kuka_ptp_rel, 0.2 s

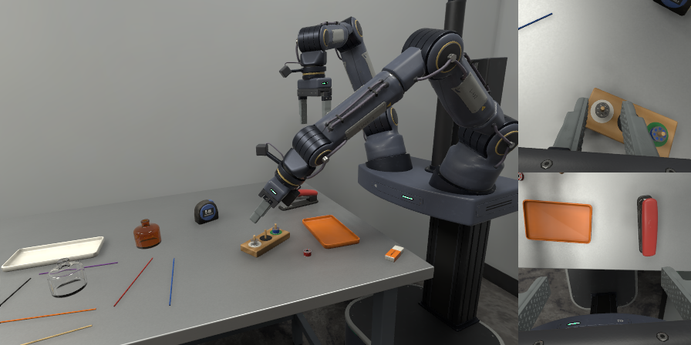R joints -29 26 3 83 -18 82 36, 442 -55 300, 0 0 -100, 0 -100 0, 110. L joints -9 54 -7 73 26 29 114, 679 64 104, 42 -45 -79, -73 -68 0, 32. Torso joints 504. Camera 937 731 410, -36 -90 -27, -92 38 -6

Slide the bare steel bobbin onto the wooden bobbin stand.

L: PTP_REL {A1 -0.12, A2 -3.25, A3 -0.46, A4 2.33, A5 -0.19, A6 1.03, A7 -0.04}
